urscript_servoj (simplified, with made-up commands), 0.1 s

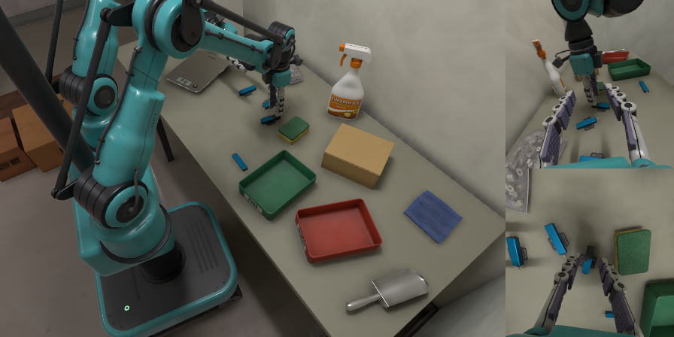R joints -28 42 128 0 90 28, 555 106 812, 0 0 -100, 0 -100 0, 38. L joints 34 40 152 74 104 86, 514 220 923, 33 -91 -26, -94 -34 0, 59. Torso joints 63. Camera 160 -622 1583, 23 54 -81, 92 -40 -1
right: servoj([-0.4958, 0.7380, 2.2377, -0.0007, 1.5707, 0.4957])
right: rq_move(172)
left: servoj([0.5995, 0.6977, 2.6511, 1.2961, 1.8131, 1.5020])
left: rq_move(126)
set_torso([0.063])

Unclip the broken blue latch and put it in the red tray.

right: servoj([-0.4951, 0.7591, 2.2583, -0.0007, 1.5709, 0.4950])
